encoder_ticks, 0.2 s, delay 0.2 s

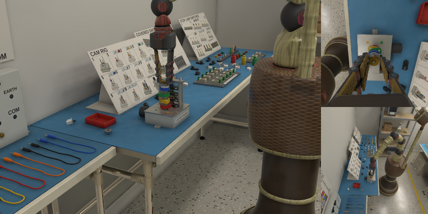R joints -29 10 35 95 0 40 -60, 490 259 189, -1 -1 -100, 100 -1 -1, 29. Torso joints 281. Base. Camera -111 1580 615, 40 -85 -35, -91 -42 -2
1715,2166,2447,3124,2048,2508,1362,29,281,0,0,2048

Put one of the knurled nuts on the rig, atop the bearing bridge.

1716,2160,2446,3128,2048,2511,1361,40,281,0,0,2048
